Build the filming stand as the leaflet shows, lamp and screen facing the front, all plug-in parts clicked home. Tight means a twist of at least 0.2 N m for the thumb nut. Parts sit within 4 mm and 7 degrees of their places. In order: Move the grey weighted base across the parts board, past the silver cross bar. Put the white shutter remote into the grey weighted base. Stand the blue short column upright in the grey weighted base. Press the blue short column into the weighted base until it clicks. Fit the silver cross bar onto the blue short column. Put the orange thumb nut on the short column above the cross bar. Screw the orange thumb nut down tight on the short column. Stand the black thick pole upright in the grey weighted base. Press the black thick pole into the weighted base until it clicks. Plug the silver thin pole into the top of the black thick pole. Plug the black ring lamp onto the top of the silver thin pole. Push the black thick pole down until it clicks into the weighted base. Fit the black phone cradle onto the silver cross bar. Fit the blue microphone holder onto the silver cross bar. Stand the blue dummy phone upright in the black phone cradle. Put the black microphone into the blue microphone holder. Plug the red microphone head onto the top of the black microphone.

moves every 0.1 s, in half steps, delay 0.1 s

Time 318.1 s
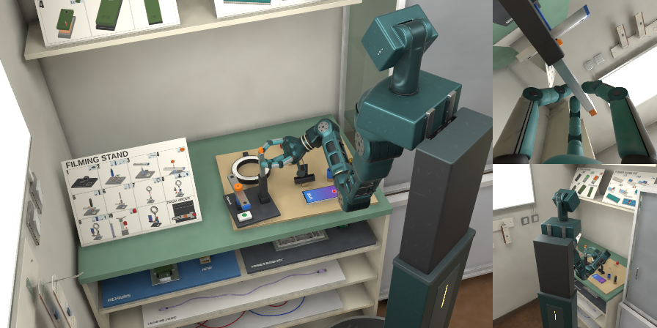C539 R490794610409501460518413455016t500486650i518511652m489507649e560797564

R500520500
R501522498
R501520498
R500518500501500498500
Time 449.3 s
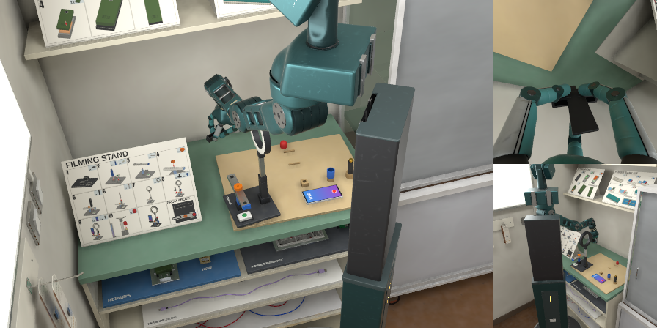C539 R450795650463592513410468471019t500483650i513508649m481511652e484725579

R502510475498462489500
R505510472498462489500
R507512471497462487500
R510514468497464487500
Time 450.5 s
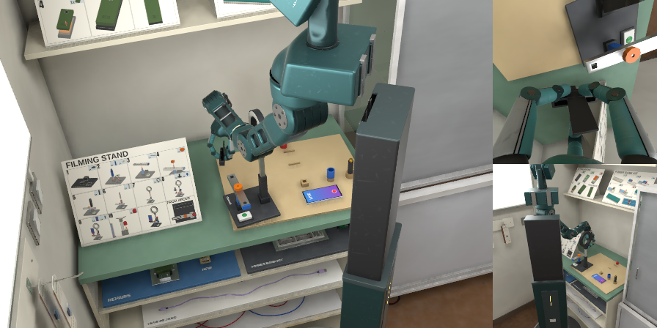C539 R457802629490598485453482414019t500483650i513508649m481511652e487741566

R519512458495464488500
R517512462495468488500
R515512469497474490500
R512512480498482494500
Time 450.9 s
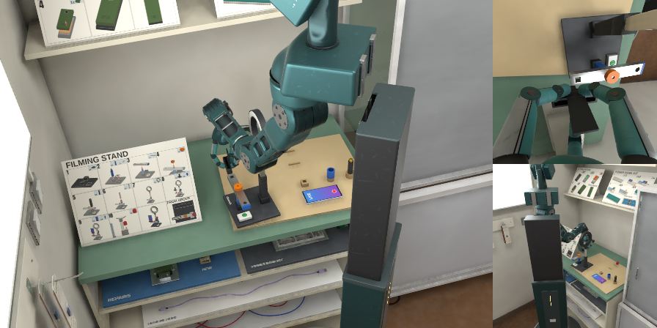C539 R461805621503598481474482405019t500483650i513508649m481511652e489747559

R507512489499490498500
R502508496499496498500
hold
hold
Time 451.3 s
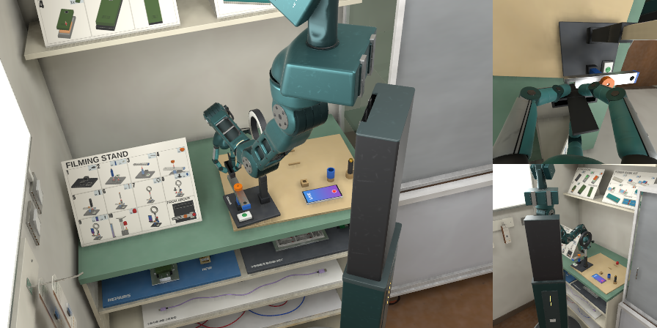C539 R463807619506598480480482404019t500483650i513508649m481511652e490749556

hold
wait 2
R502502499500500503500
R504502499501500504500
R507504499501498507500
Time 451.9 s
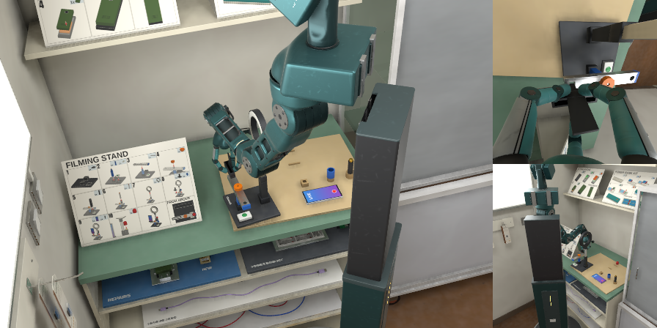C539 R463807618505598480480482404019t500483650i513508649m481511652e490749556

R508504501499498508500
R507506499499498508500
R504504499500500506500
R503502500500500503500
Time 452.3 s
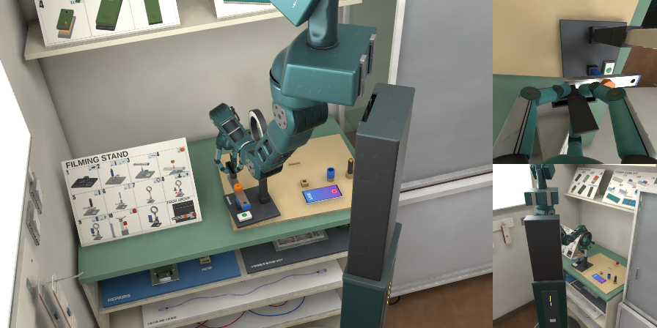C539 R464808618500598480482481404019t500483650i513508649m481511652e492750555

hold
hold
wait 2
R500502500
R499504498
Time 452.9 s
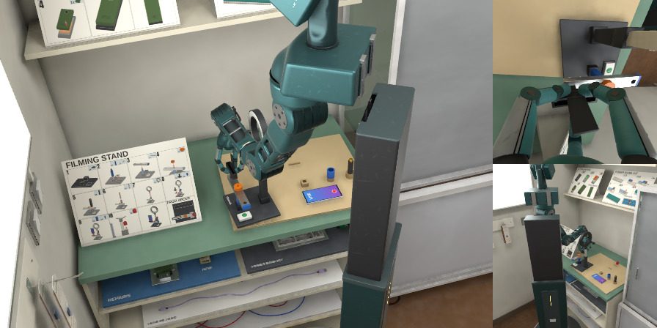C539 R464808619500598480482480404019t500483650i513508649m481511652e493751555

R499508498
R499510498498500501500
R502508499
R501506502
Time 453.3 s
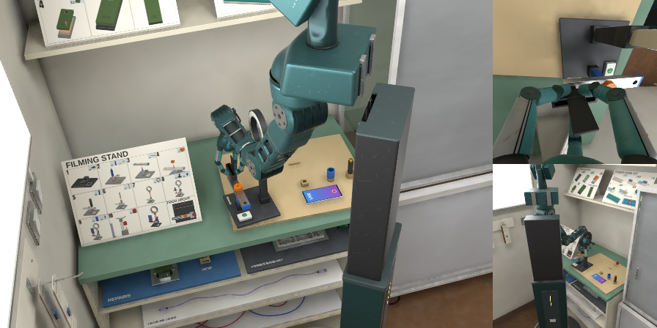C539 R464810618499598479482480404019t500484649i513508649m481511652e493751555

hold
hold
hold
R500502500
R502506499
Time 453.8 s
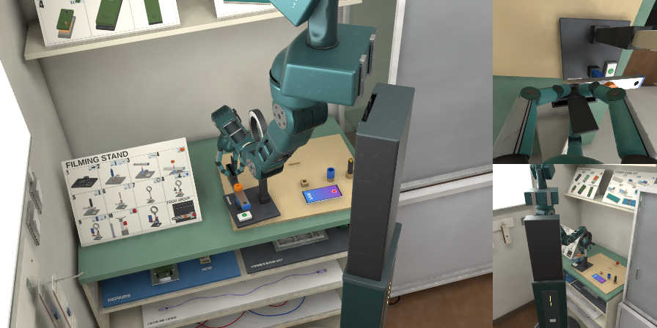C539 R464810618499598479482480404019t500484650i513508649m481511652e493751555

R502510499
R500512500
R500512500
R500508500
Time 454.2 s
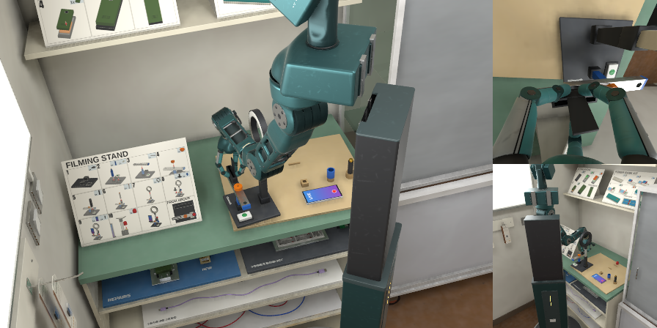C539 R464813618499598479482479404019t500484649i513508649m481511652e493751555

hold
Rt500505498
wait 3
Rt500504498i492496496m514492493
Rt500497501i500500499m507496497
Rt500491503i508505503m498501500
Rt500489503i511506503m495503500
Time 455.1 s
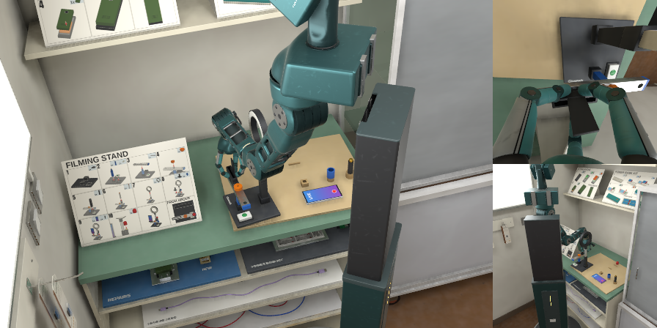C539 R464813618499598479482480404020t500483649i513508649m481511652e493751555

Rt500488503i511507503m495503500
R500502500t500494501i506504501
Rt500498500
Ri500500501
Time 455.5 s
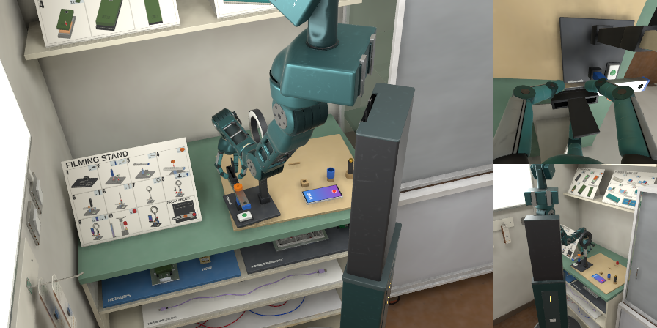C539 R464813618499598479482480404040t500471653i524514652m476514652e493751555

Rt500501500i499500500
Rm501500500
R500494500
R500488500
R500478500
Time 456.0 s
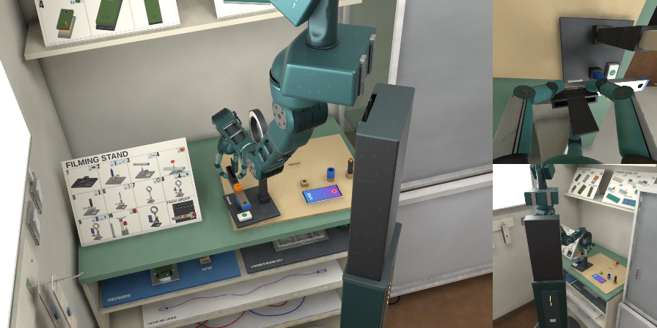C539 R464813618499598479482480404039t500472652i524514652m476514652e493751555

R500468500
R500458500
R500454500
R498452501
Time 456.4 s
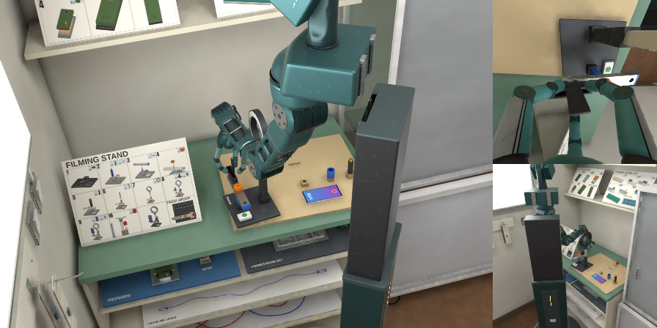C539 R464806618499598480482480404039t500472652i524514652m476514652e493751555

R498450504502500499500
R497448518503500497500t500498500i501501500m499501500
R493444538509502498500
R493438559514504498500
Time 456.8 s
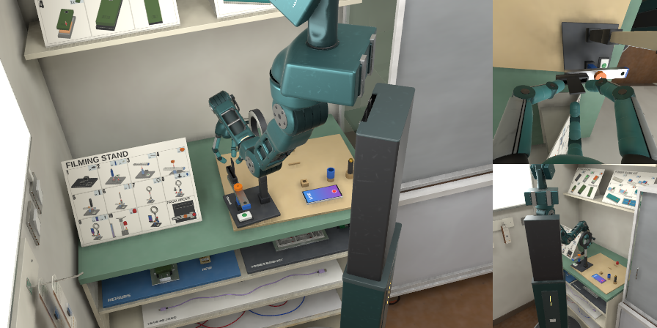C539 R464795621500598482482482403041t500471652i525514652m475514652e492749557

R494432573519506497500
R503424577521508497500
R511418572524508498500
R529416559527508498500
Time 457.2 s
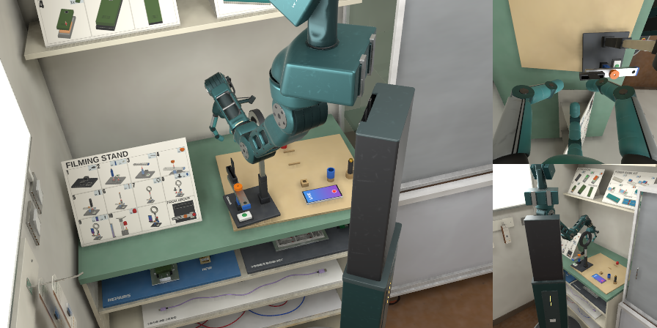C539 R463781636501600495477495403042t500470652i525515652m475515652e488743565

R549414542527508498500
R569424520526510499500
R585440501524512500500
R596462486520514502500
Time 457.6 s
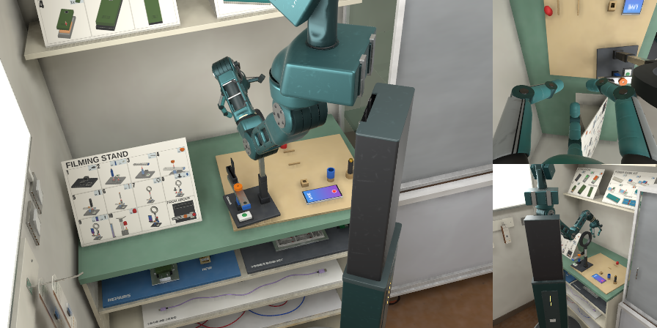C539 R474765644502599513471513405042t500470652i525515652m475515652e491742567

R603486475515516503500
R603512473511518504500
R601536474507520505500
R594554480502520506500
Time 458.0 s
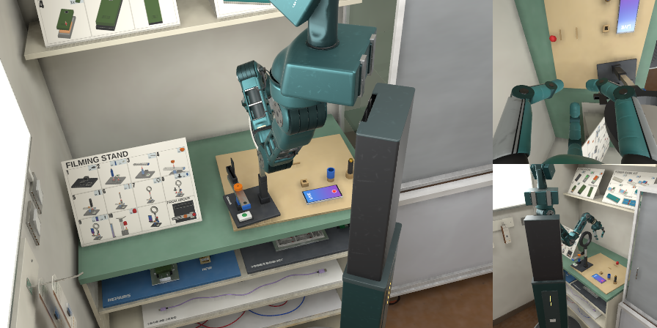C539 R495763639501597524460522411042t500470652i525515652m475515652e501749561

R588570486498520507500
R580580492495522507500
R578586496492522506500
R577588497491522505500
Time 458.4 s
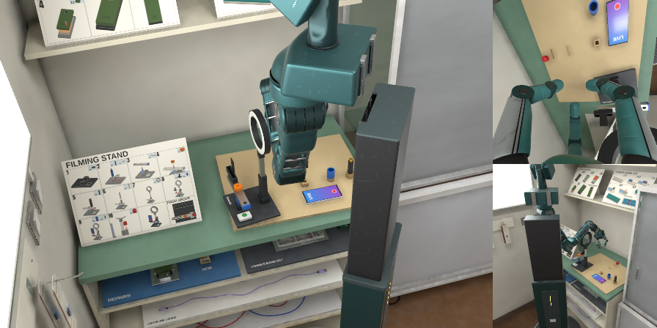C539 R513778637500598522446518418042t500470652i525515652m475515652e510755553

R575586499491522505500
R577586498490522503500
R580582498490522501500
R579582501489522499500
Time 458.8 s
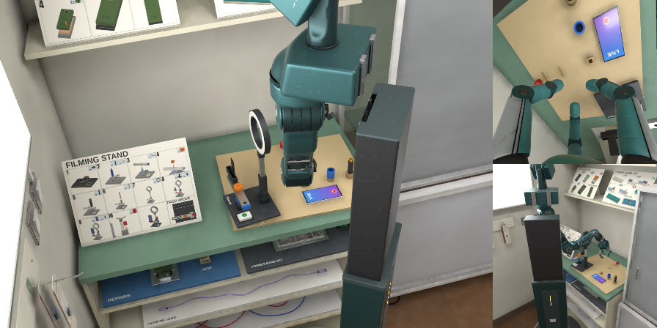C539 R529796636499599515433510426042t500470652i525515652m475515652e515756551

R577582500489524499500
R574582497487524500500
R569582494487524500500
R554570493487520500500
